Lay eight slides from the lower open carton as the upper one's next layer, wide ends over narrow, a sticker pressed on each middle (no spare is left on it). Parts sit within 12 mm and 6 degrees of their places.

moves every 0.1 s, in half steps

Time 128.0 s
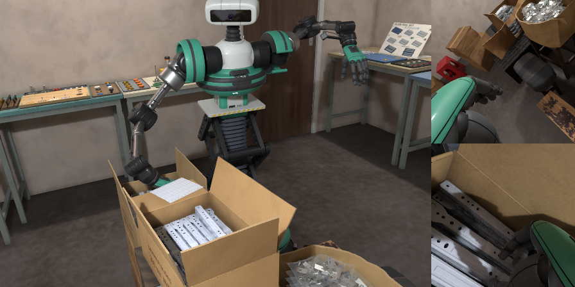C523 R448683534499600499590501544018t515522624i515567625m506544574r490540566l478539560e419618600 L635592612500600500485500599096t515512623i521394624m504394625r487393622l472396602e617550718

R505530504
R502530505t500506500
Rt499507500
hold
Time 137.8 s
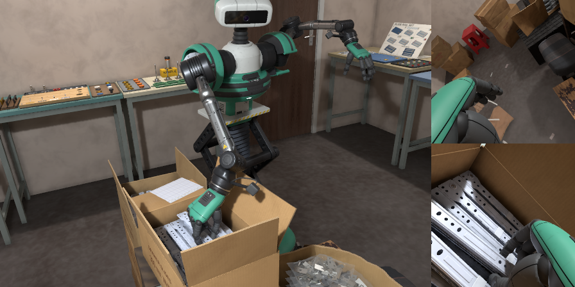C523 R486655444497600505420501441013t516529624i515569625m507545563r490543556l478542551e484557523 L647592628500600500456500590096t515512623i521394624m504394625r487393622l472396602e598550725

R499498497502502494500t500498500i500498500e501502498
R498494495506506485500t499498499i500497499e494500500
R495492496508508480500i500497500m500500501r500500501l500500501
R493490497510510476500t500497500i500499500m500499504r500498502l501498502
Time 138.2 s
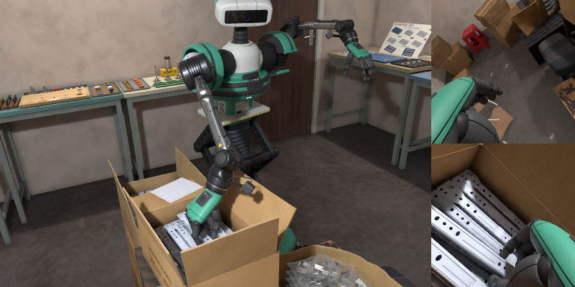C523 R486654444506599509418510444014t516527623i515568625m507545563r490543556l478542551e482557523 L647592628500600500456500590096t515512623i521394624m504394625r487393622l472396602e598550725

R493490497510510476500i500499500r500498502
R493490497510508476500r500500502l500500501
R503492503508506480500t499500500i500500501m500500502r500500502l500500503
R518494514505504487500i500501500m500501503
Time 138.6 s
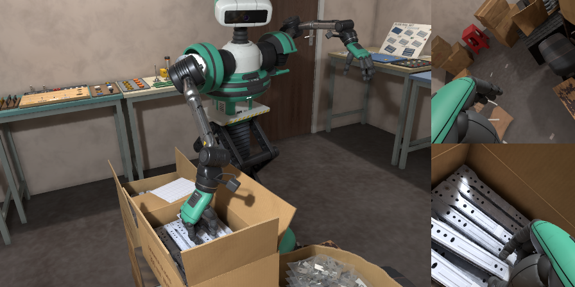C523 R486652444523596514418527450016t516525624i515568625m507544567r490542559l478541553e475559523 L647592628500600500456500590096t515512623i521394624m504394625r487393622l472396602e598550725

R532498522m500501504r500500502l500500503
R540500525m500500502r500500502l500500502
R542500525i500498500m500500502
R542500525i500497500r500500502e504488501
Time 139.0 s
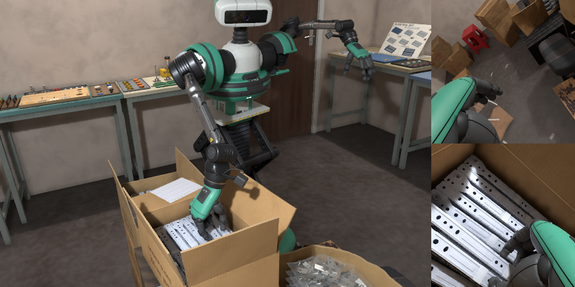C523 R493652448525596515418529451017t515525624i515570625m507544570r490541561l478541556e476555523 L647592628500600500456500590096t515512623i521394624m504394625r487393622l472396602e598550725

R531500519i500496500m500500502r500500502
R515500510l501499501
Ri500496499m499499501r500499501
Rr500499501
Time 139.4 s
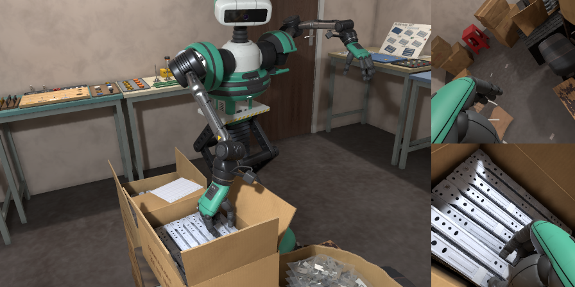C523 R497652451525596515418529451016t515525624i515569625m506544572r490541563l478540558e476554524 L647592628500600500456500590096t515512623i521394624m504394625r487393622l472396602e598549725

hold
R500484500
R498454499501494503500e477486504
R491428494499478508500e467468513
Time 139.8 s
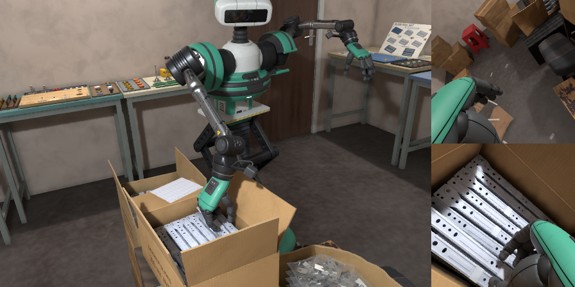C523 R497646451523596516419528448015t515525624i515566625m506543572r490540564l478539558e474552524 L647592628500600500456500590096t515512623i521394624m504394625r487393622l472396602e598550725

R485414490496456516500i500501500m500500501r500500501l500500501e469454518
R485416490492440520500t500500501e472446521
R490428494489434522500i500502501m500500502r500500502e461456521
R497444501487432521500l501500501e451468521
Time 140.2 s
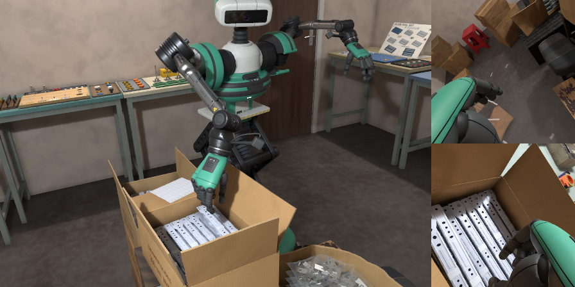C523 R494630449502599515446514417016t515525625i515568625m506543573r490540565l478539559e467543528 L647592628500600500456500590096t515512623i521394624m504394625r487393622l472396602e598550725

R506456507485430520500e449470525
R508464512482430519500m500501501
R508464512479430515500
R507464514478430513500
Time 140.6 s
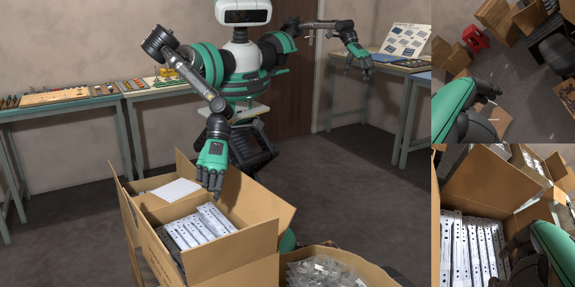C523 R495622450486599498495497400016t515525625i515569626m506544574r490540566l479539559e456537534 L647592628500600500456500590096t515512623i521394624m504394625r487393622l472396602e598550725

R506464513478428511500
R503466514478428506500e426504539
R503466514478430502500e427510542
R504470512478436500500e441508539
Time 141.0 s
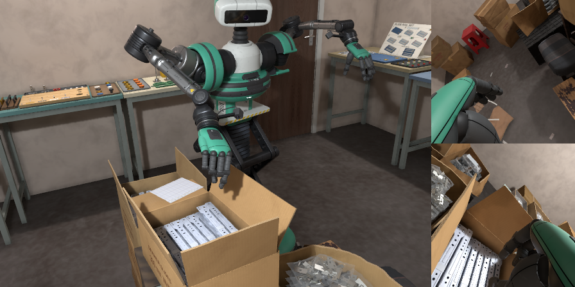C523 R496614453489596475545482413016t515525625i515569626m506544574r490540566l479539559e440537543 L647592628500600500456500590096t515512623i521394624m504394625r487393622l472396602e598550725

R503476510481446499500e465498529
R500484504487464499500e488488519
R499490502496484499500e499488508
R500500500e502496501
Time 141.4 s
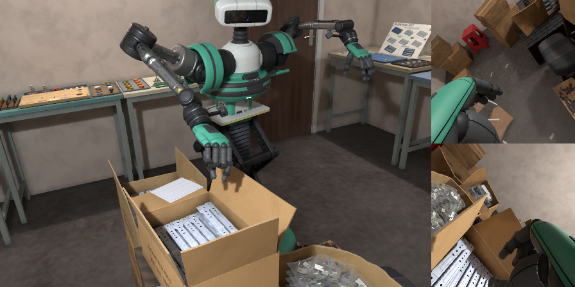C523 R497611454496594466563476426016t515525625i515569626m506544574r490540566l479539559e436536547 L647592628500600500456500590096t515512623i521394624m504394625r487393622l472396602e598550725

R501498498500500500500e500498500
hold
hold
hold
B498501496
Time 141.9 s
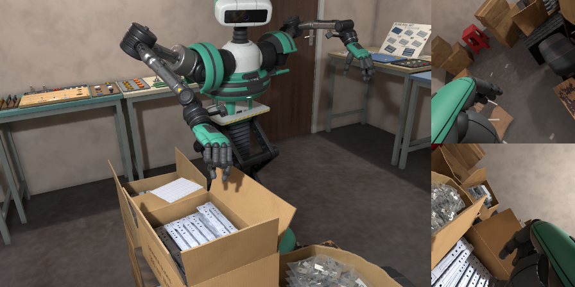C523 R497611453496594466563476426016t515525625i515569626m506544574r490540566l479539559e436535547 L647592628500600500456500590096t515512623i521394624m504394625r487393622l472396602e598550725

B492502483
B483505466
B475507450
B470509440
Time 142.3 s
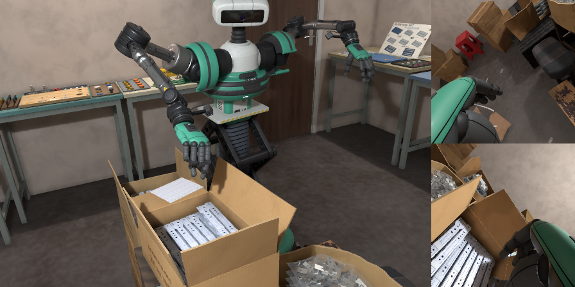C523 R483612459493594467558477422016t515525625i515569626m506544574r490540566l479539559e426535561 L645593623500600500462500593096t515512623i521394624m504394625r487393622l472396602e604550724

B469510435
B470510438
B474508446
B481505460
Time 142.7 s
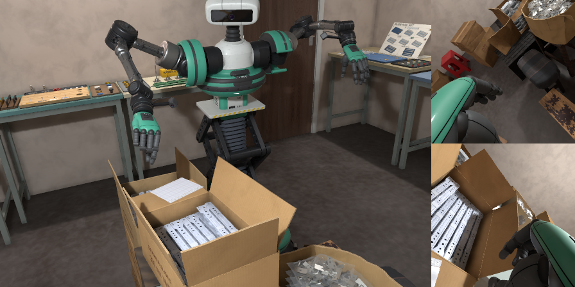C523 R448611483488594468543476413016t515525625i515569626m506544574r490540566l479539559e411535591 L637592615500600500480500598096t515512623i521394624m504394625r487393622l472396602e614550720

B489503477
hold
hold
hold
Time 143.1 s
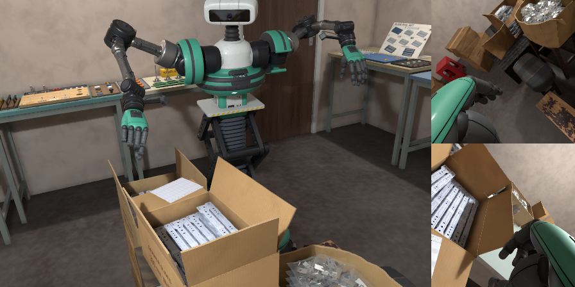C523 R438611490486594469538476411016t515525625i515569626m506544574r490540566l479539559e408535599 L634592612500600500485500599096t515512623i521394624m504394625r487393622l472396602e616550718

R500500500
hold
hold
hold
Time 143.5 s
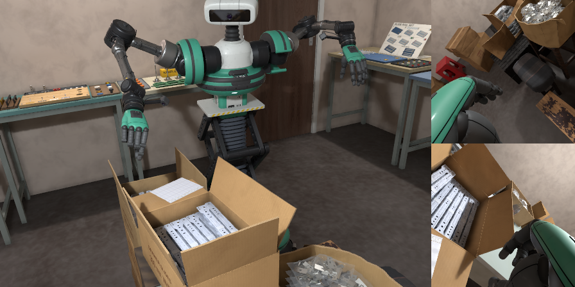C523 R438611491486594469538476411016t515525625i515569626m506544574r490540566l479539559e408535599 L634592612500600500485500599096t515512623i521394624m504394625r487393622l472396602e616550719

hold
R501512509503490499500t500501500i500499500
R500524522504482500500e513480501
R494526526504478500500e487510510
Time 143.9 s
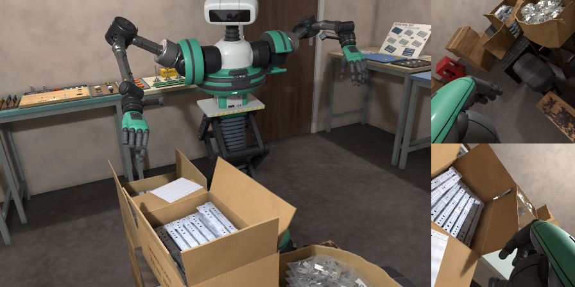C523 R438614492488595470543477413015t515526625i515568626m506544574r490540566l479539559e410533598 L634592612500600500485500599096t515512623i521394624m504394625r487393622l472396602e616550719

R492528525504478500500
R491536533505472498500
R498552542510462497500
R507558548512454498500
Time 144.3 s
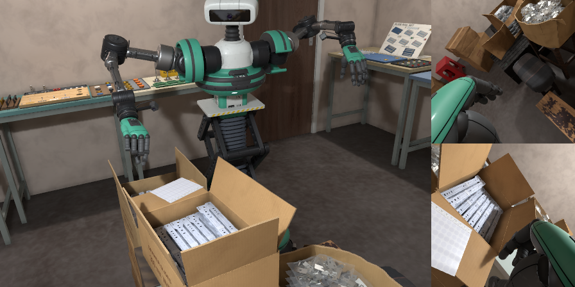C523 R437621500496596472560480422015t515526625i515568626m506544574r490540566l479539559e398552606 L634592612500600500485500599096t515512623i521394624m504394625r487393622l472396602e616550718

R508566555513444501500
R505576567514436503500
R505586573514428503500
R500588575516426504500
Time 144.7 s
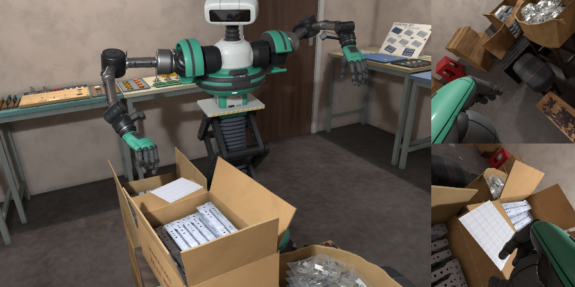C523 R439637513505598481588486455015t515526625i515568626m506544574r490540566l479539559e396563606 L634592612500600500485500599096t515512623i521394624m504394625r487393622l472396602e616550719

R498590575515426506500
R498592575513428510500
R501594563512428513500
R499594545511428515500
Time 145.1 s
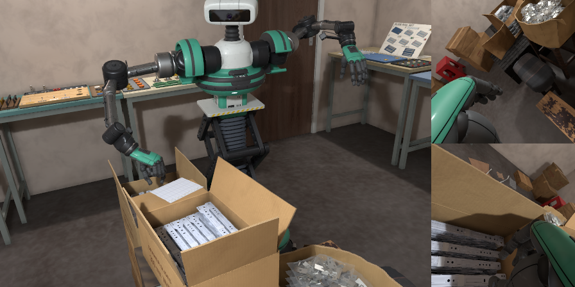C523 R440656528507599493600493505015t515526625i515568626m506544574r490540566l479539559e398575600 L634592612500600500485500599096t515512623i521394624m504394625r487393622l472396602e616550719

R498588527511436515500
R497576512508448512500
R496550505504466510500
R497522503501484507500
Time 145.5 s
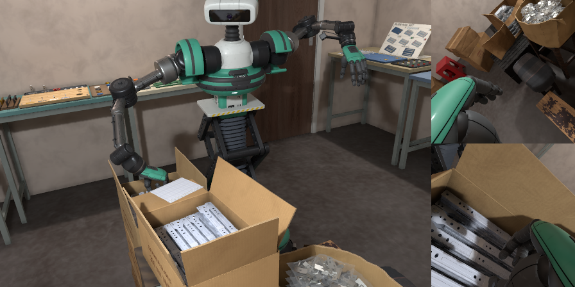C523 R440671531502600500591499542015t515526625i515568626m506544574r490540566l479539559e405590592 L634592611500600500485500599096t515512623i521394624m504394625r487393622l472396602e616550719

hold
hold
hold
hold
R498502499
